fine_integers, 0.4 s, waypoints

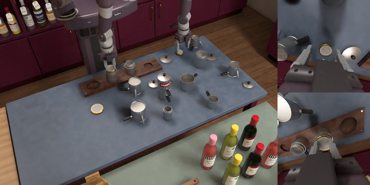R 296 -59 934, 1 0 -100, -17 -98 0, 35. L 271 436 861, 0 0 -100, 17 -99 0, 78. Base. Camera 1461 -380 1972, -63 26 -73, 43 90 -5
29622,-5946,93440,-31281,2738,-82,3484,27052,43608,86080,31284,2704,58,7808,0,0,0

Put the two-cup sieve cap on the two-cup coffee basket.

29403,-5879,93813,-31235,2866,-74,3485,26509,42646,84739,31271,2785,49,7808,10,27,0
